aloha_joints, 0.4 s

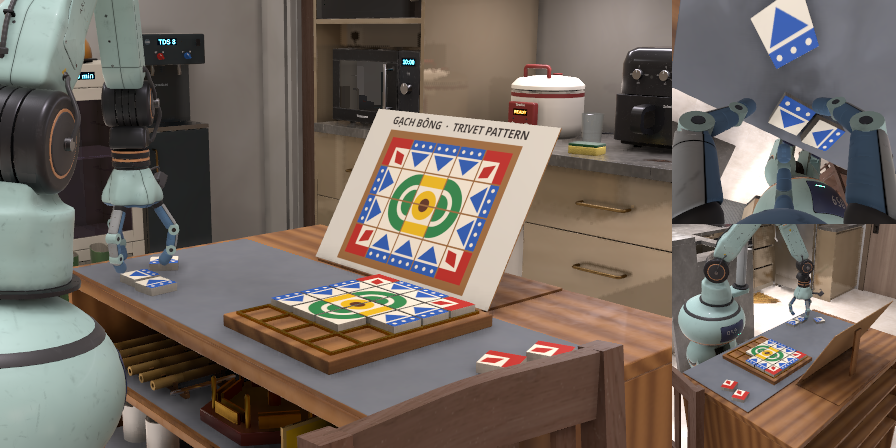R joints -46 27 122 -11 27 143, 265 297 47, -1 0 -100, 5 -100 0, 72, tips 0 -44 146, 39 22 146, -38 22 147. Torso joints 286. Base. Camera -385 -1038 418, 61 76 -21, 78 -63 0
[-0.806, 0.465, 2.131, -0.196, 0.474, 2.496, 0.51, 0.000, -0.044, 0.146, 0.039, 0.022, 0.146, -0.038, 0.022, 0.147, 0.286, 0.000, 0.000, 0.000]

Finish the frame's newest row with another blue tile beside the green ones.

[-0.804, 0.492, 2.126, -0.203, 0.451, 2.512, 0.42, 0.000, -0.032, 0.146, 0.029, 0.016, 0.146, -0.028, 0.016, 0.147, 0.286, 0.000, 0.000, 0.000]
